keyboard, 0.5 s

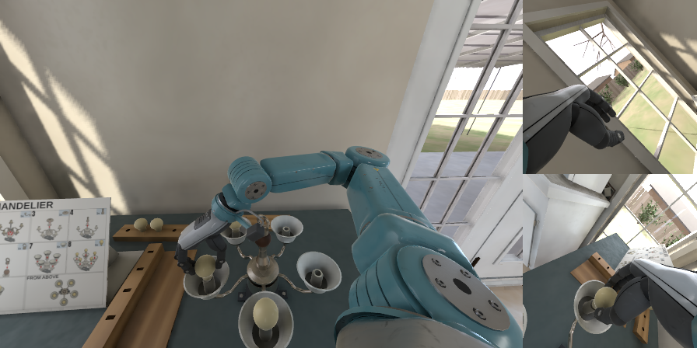R -123 341 260, 0 100 1, -99 0 -16, 37, tips 15 19 124, 21 72 125, 4 72 125. L -621 -160 -229, -47 82 33, 67 57 -47, 30, tips 16 -24 124, 21 -69 125, 4 -69 125. Base. Head -54 25. Camera 539, 0 42 91, 100 0 0

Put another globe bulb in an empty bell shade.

R> d1 f1 i1 q19 l4 z9 thumb -1 -12 1 index 0 11 1 middle 0 9 1
